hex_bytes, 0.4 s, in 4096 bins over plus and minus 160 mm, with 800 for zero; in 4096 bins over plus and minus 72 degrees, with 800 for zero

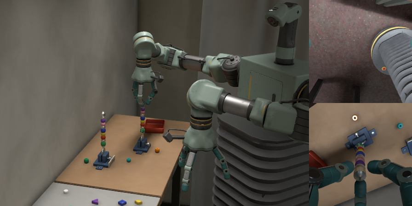R -31 637 1796, 0 100 0, -95 0 -31, 23, tips 0 -19 147, 17 10 147, -17 10 147. L 139 642 1202, 0 100 0, -51 0 86, 142, tips 0 82 147, 71 -41 147, -71 -41 147. Base. Camera 844, 1 34 94, 100 -2 0

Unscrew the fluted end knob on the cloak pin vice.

7F67FD8097FA7F5639FD58008727C87777B47BB8887B47BB800800800800800800000800800800800800800800800800800800800
